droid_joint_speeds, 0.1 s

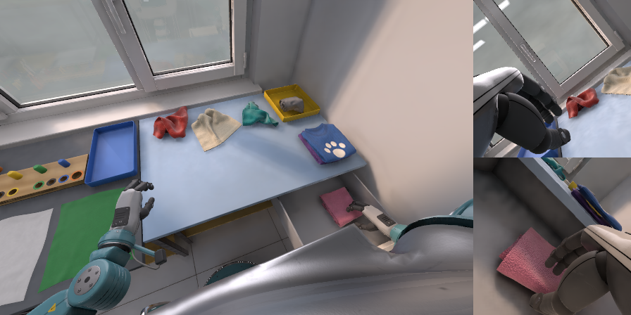R joints -30 14 47 78 106 -48 -96, 183 -526 626, 29 0 -96, 96 0 29, 41, tips 15 19 125, 21 75 125, 4 74 125. L joints 15 50 -60 134 -45 -58 85, 426 141 847, 61 -18 -77, -77 10 -63, 20, tips 15 -29 124, 21 -64 125, 4 -64 125. Torso joints 263. Base. Head -20 54. Camera 154 -25 1307, 55 -20 -81, -34 -94 0

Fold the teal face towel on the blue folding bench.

[-0.27, 0.05, -0.01, 0.45, -0.15, 0.10, 0.50, 0.58, 0.000, 0.000, 0.000, 0.000, 0.000, 0.000, 0.000, 0.000, 0.000, 0.00, -0.01, 0.00, 0.00, 0.00, 0.00, -0.01, 0.79, 0.000, 0.000, 0.000, 0.000, 0.000, 0.000, 0.000, 0.000, 0.000, 0.000, 0.000, 0.000, 0.00, 0.00, 0.00]
